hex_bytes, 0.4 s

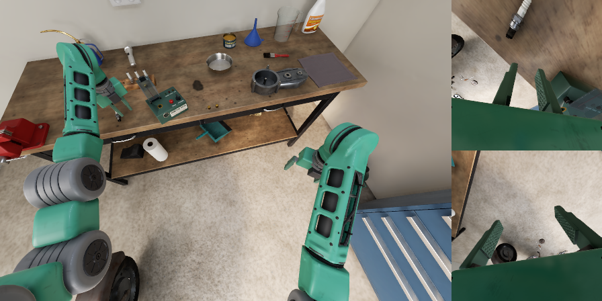R 287 552 162, 0 100 0, 90 0 -44, 104. L -447 541 441, 0 100 -1, 65 0 76, 34. Camera 1501, 0 91 42, 100 0 0

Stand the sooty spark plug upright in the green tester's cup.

800800800800800800000ADC67A86C7FD80CA8BAB8
